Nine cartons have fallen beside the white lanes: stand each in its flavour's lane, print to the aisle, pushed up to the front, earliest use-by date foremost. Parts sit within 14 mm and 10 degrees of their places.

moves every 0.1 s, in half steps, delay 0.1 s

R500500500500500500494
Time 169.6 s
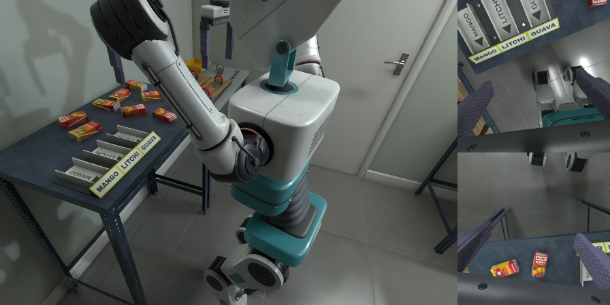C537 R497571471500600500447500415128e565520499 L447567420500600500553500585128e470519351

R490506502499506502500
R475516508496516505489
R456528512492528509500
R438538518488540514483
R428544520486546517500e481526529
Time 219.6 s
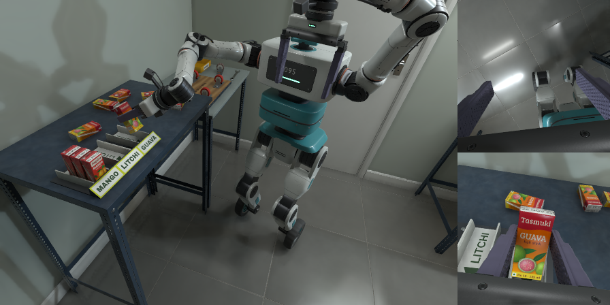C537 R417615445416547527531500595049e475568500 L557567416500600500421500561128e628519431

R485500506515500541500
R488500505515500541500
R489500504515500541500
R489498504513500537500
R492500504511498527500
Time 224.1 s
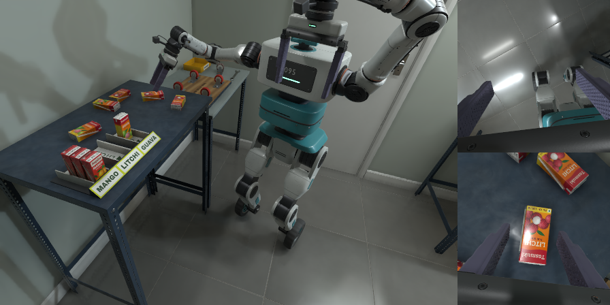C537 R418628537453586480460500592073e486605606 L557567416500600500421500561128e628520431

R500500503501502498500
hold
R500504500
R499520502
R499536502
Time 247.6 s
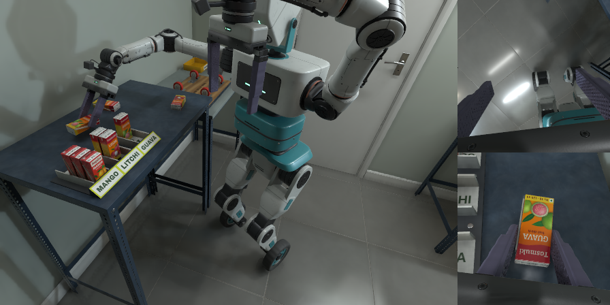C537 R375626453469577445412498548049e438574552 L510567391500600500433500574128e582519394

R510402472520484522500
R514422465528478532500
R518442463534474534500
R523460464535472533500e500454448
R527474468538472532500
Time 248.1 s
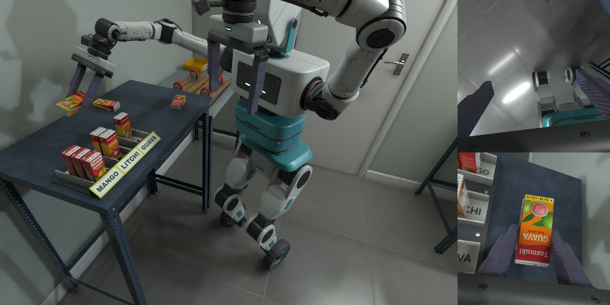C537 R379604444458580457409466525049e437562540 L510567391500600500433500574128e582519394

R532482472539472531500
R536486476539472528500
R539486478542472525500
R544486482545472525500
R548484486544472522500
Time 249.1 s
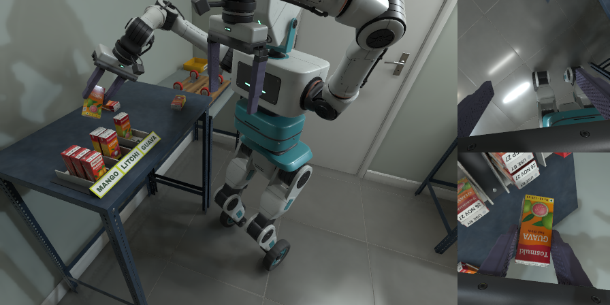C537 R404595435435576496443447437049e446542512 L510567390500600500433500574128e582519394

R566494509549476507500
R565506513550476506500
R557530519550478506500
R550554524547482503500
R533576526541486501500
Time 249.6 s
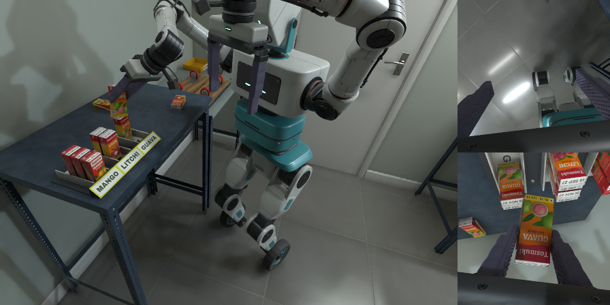C537 R421598439428568516463482409049e452539499 L510567391500600500433500574128e582519394

R515586523531488500500
R499572517517494499500
R491548508
R492524504
hold
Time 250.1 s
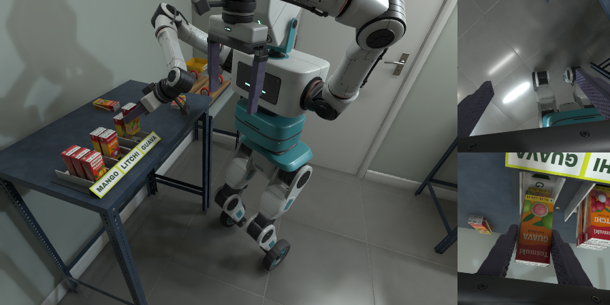C537 R423616444427564524470501405049e450546494 L510567391500600500433500574128e582519394

hold
hold
hold
R497512500
R496526502500498503500
R495534503e499510489
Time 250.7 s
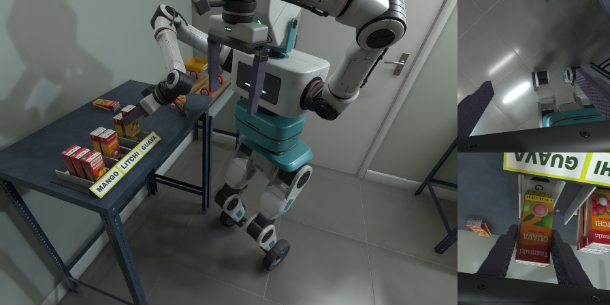C537 R422618444427564524470500405049e449547494 L510567391500600500433500574128e582519394

R494534500
R494528500
R496520502
R499510502
R500506500500500500524
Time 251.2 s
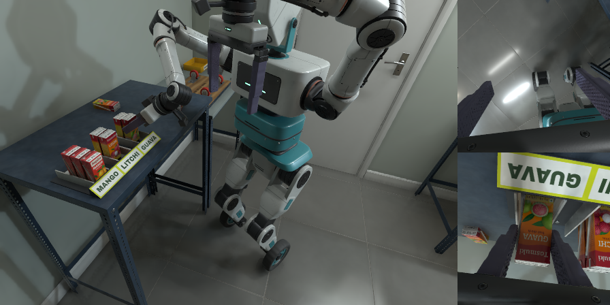C537 R421626444426563523470500405049e448550492 L510567391500600500433500574128e582519394

R500502500
hold
hold
hold
hold
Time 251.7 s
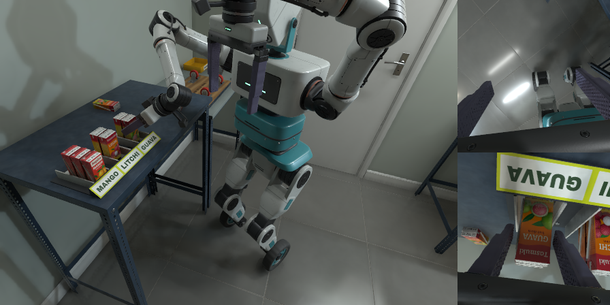C537 R421626444426563523470500405073e448550492 L510567391500600500433500574128e582519394

hold
hold
R503478500
R507452501500502500500
R514426512497506497500
R521416525494512495500
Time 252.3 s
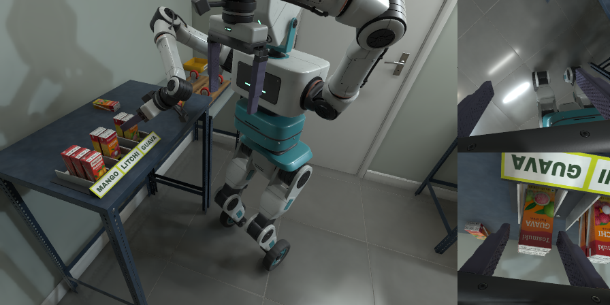C537 R422617445427564524468499405073e449545495 L510567390500600500433500574128e582519394

R527438554488524490500e510454553
R532472580482536487500e507458563
R532500592482542487500e494478569
R532518595483544486500
R531526594486544486500
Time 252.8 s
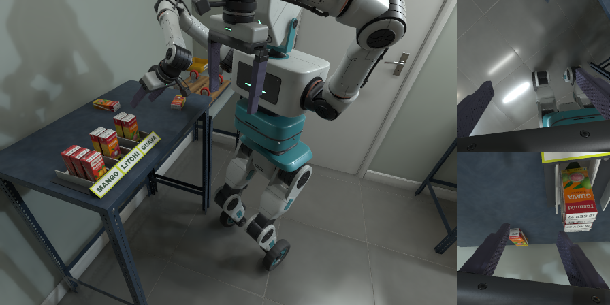C537 R431610466444576534440491421073e449537513 L510567391500600500433500574128e582520394

R531528594488544487500
R532530595489546488500
R532528592491546489500e489518575
R532528592493546489500e492520577
R533526591495546490500e493530580
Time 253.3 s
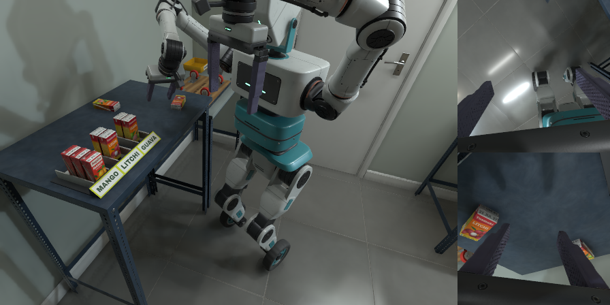C537 R439618492470585543411492455073e444543535 L510567391500600500433500574128e582519394

R532526592496548492500e497536581
R530526591499548492500e497550584
R531528587502544491500
R529528580504540493500
R521524559502530494500
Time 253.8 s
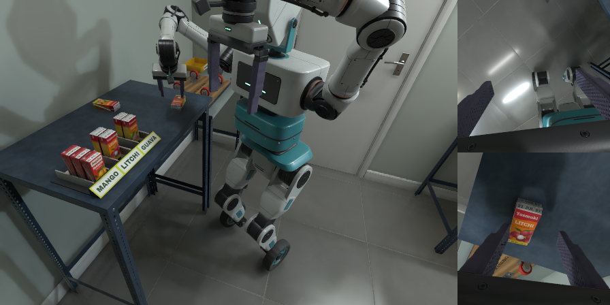C537 R448625517497587549400499496073e444557558 L510567391500600500433500574128e582519394

R513518537503520497500
R506510518
hold
R500498500500500500500
hold
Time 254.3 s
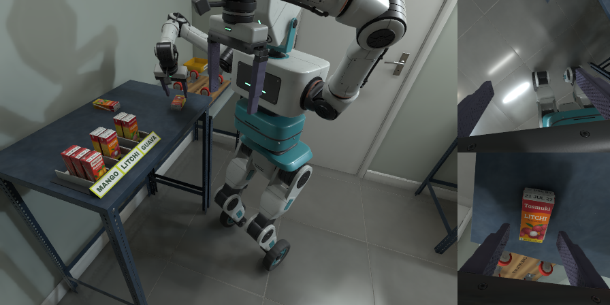C537 R450628522503587550400500505073e445562563 L510567390500600500433500574128e582519394

R498504499
R498520499
R499534502
R500540503
R500538500
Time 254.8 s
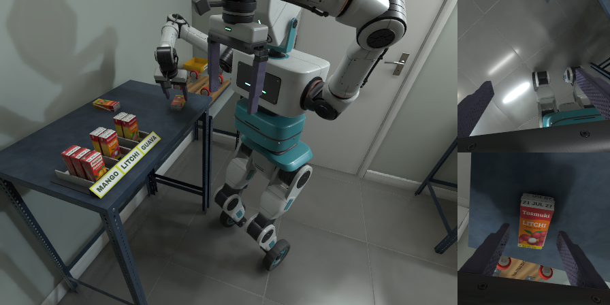C537 R450634522503586550400500506073e444564562 L510567391500600500433500574128e582519394

R501530498
R500522500
R500514500
R500508500500500500474e497510500
Re499508502
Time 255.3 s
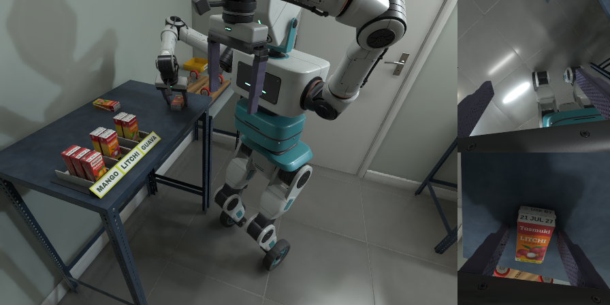C537 R450640522503586550400500506073e443566562 L510567391500600500433500574128e582519394

hold
hold
hold
hold
R500476500
R498452496500502503500
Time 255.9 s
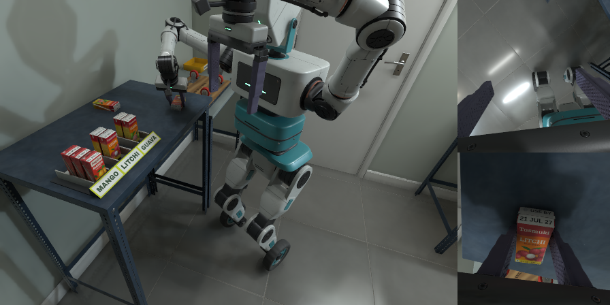C537 R450638522503586550400500505049e444566562 L510567391500600500433500574128e582520394

R495442475500508513500
R490444453501516524500
R486456433498524533500
R482470422496528539500
R480478418494530542500e499438408
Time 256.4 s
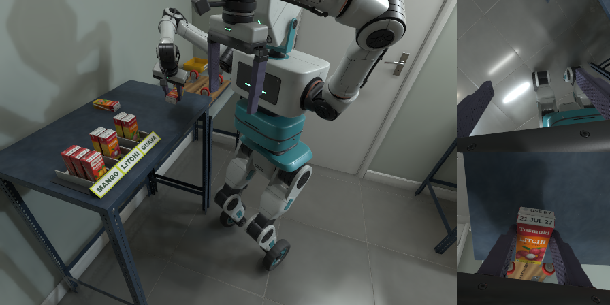C537 R447625508490586549406476523049e442553548 L510567391500600500433500574128e582520394

R482480416494530542500
R482480419491528542500
R482480419486528541500
R480478418485528540500
R480478418484526541500
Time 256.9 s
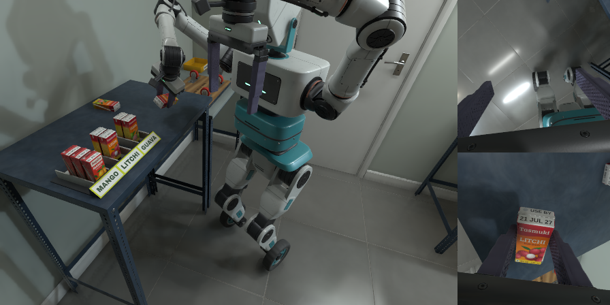C537 R441619485470583547432446550049e445541523 L510567391500600500433500574128e582519394

R482478416484526541500
R483478418482526540500e535474422
R482478419478524539500
R482476419476524540500
R483476418475524539500
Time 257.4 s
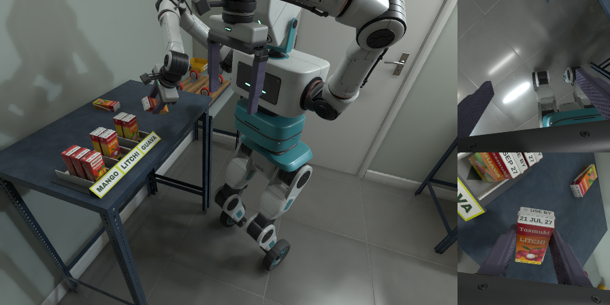C537 R436613462450575542471439574049e454535502 L510567391500600500433500574128e582519394

R482478416473522538500
R482478416472520536500
R480480418471520538500
R480484418469520537500
R478490418467518535500
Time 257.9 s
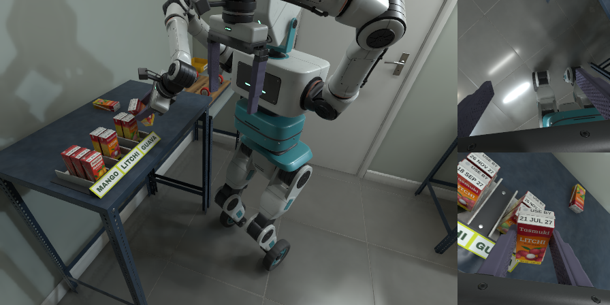C537 R431608438433565536508458591049e465536483 L510567391500600500433500574128e582519394

R475498418466516534500
R472508421466514534500
R468520426464514533500
R466528435467512530500e507556454
R471534460479506519500e486556473
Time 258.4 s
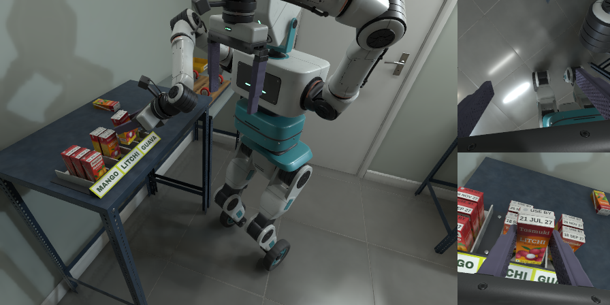C537 R423611417419552528530495595049e471548468 L510567390500600500433500574128e582519394

R480536486e477544491
R490522499497500503500
hold
R499498502500498500500
hold
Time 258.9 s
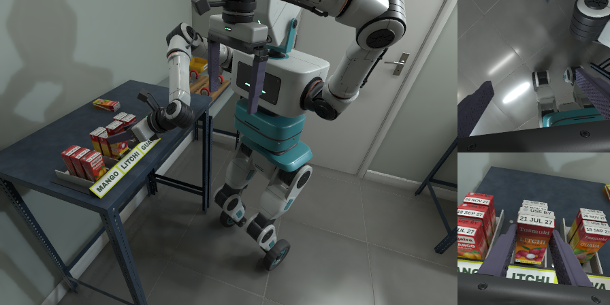C537 R421616415417550526530500595049e468553467 L510567390500600500433500574128e582519394

hold
R496504502
R490512502502502501500
R493522502
R497532500
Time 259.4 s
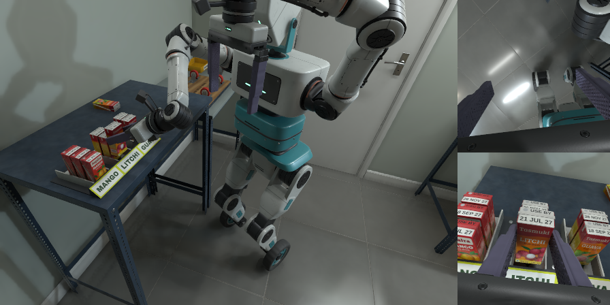C537 R419619416417549527531499595049e468555466 L510567391500600500433500574128e582519394

R501532498
R503530500
R503522500
R503514500
R503508500
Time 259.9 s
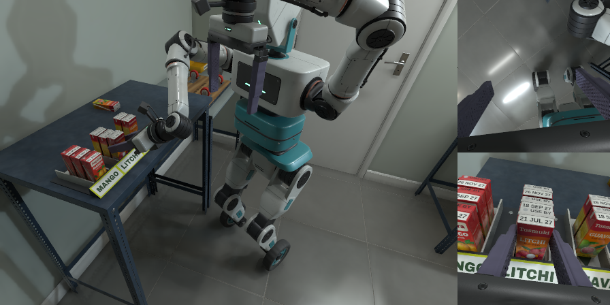C537 R420626416417549527531500595049e468559465 L510567391500600500433500574128e582519394

R503504500500500500524
hold
hold
R500500500
hold
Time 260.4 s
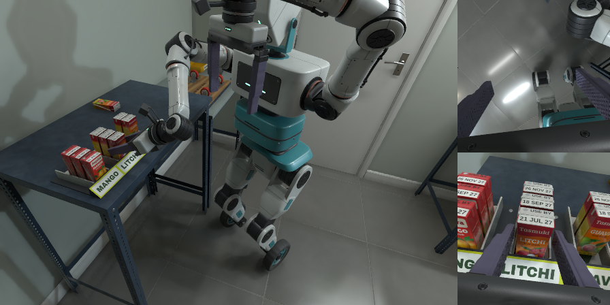C537 R420626416417549527531500595073e468560464 L510567391500600500433500574128e582519394

hold
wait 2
R500478500
R499452502
R495426512500500497500
R488414527498498496500
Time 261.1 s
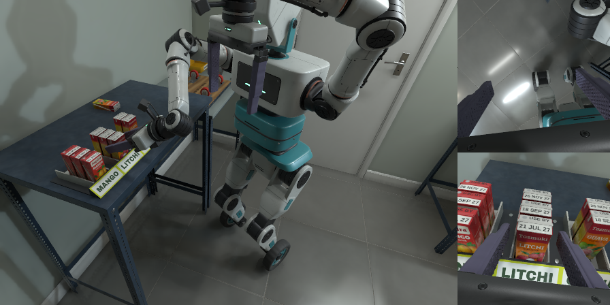C537 R420619416417550527531499595073e467554467 L510567390500600500433500574128e582519394

R472432555498498490500
R460460579496498486500
R451490592497498485500
R451510595497498485500
R451520595497498485500
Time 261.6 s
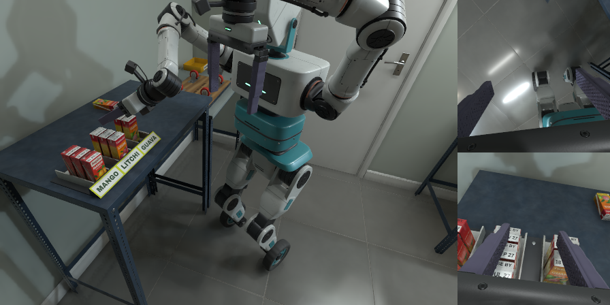C537 R410607435423559523528499596073e454541493 L510567391500600500433500574128e582520394

R451524595497498485500
R451526595496498483500e447524615
R451526595496498483500e448546621
R451526595497498485500e462550620
R453526596497496485500e474554617
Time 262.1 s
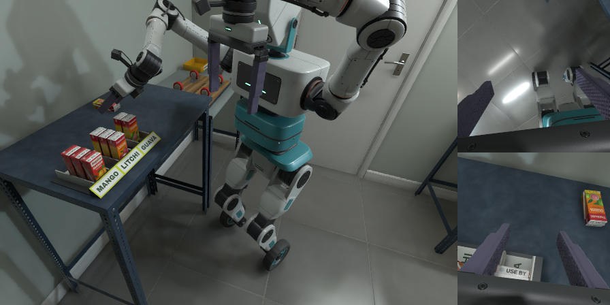C537 R396614462432571518525499597073e441548525 L510567391500600500433500574128e582520394

R453526596497496485500e487552612
R451526595496498486500e497556605
R453526593496498486500e505560599
R453526593497498485500
R454526592496498486500
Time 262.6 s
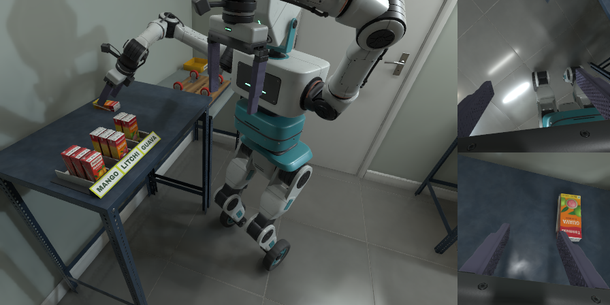C537 R383621488443581513521499598073e440564554 L510567391500600500433500574128e582519394

R457528584496496486500
R468524562498498490500
R482518537500498494500
R491510516
hold
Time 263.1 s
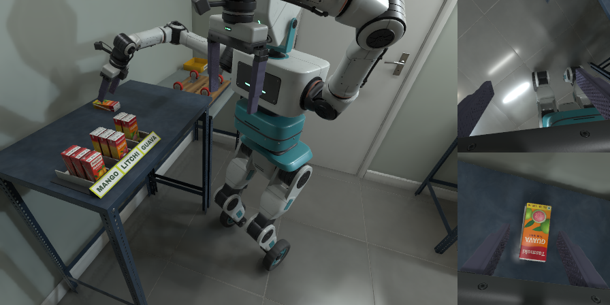C537 R374628505451587509518500598073e444571565 L510567391500600500433500574128e582519394

R500500500
hold
R500502500
R500520500
R501538498
R500542500
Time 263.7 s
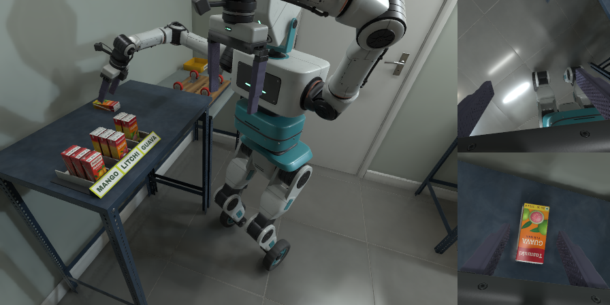C537 R374631505451587510519499598073e444572564 L510567391500600500433500574128e582519394

R500536500
R502528501
R500522500
R500514500
R500508500500502500474
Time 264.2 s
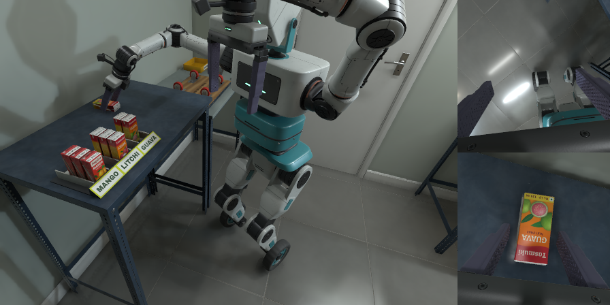C537 R374639505451587510519499598073e443574564 L510567391500600500433500574128e582519394

hold
hold
hold
hold
hold
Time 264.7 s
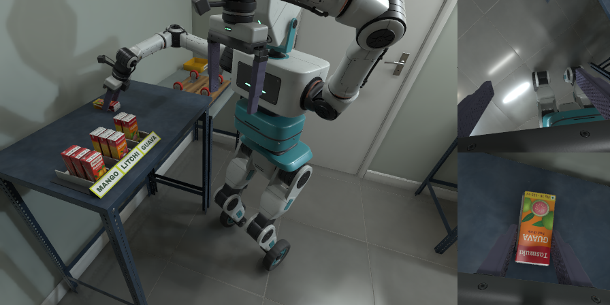C537 R374640505451587510519500598049e443574564 L510567391500600500433500574128e582519394

hold
hold
R500476500
R500450497500498500500
R503424484507488501500
R509414468514478502500
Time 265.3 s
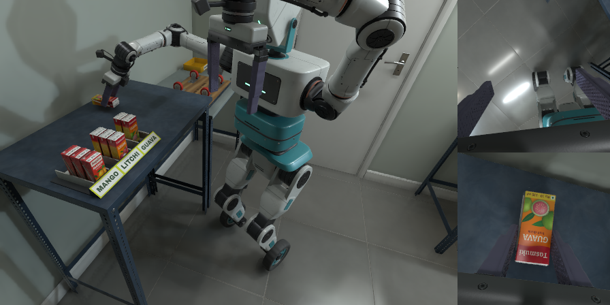C537 R375630504451586510515498599049e443572564 L510567391500600500433500574128e582519394

R513424451523468504500
R516442440529460503500
R519456437531456503500
R520464439533456502500
R525470440534456503500
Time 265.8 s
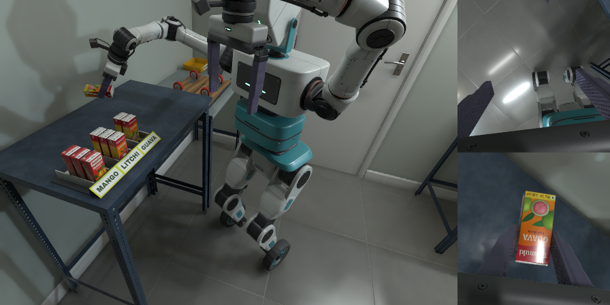C537 R379615488444582513479471593049e440563551 L510567391500600500433500574128e582519394

R525476440534456503500e494466448
R527478444536458501500e498464446
R530480446536458501500e500468448
R531482448537458500500
R533480449537460500500
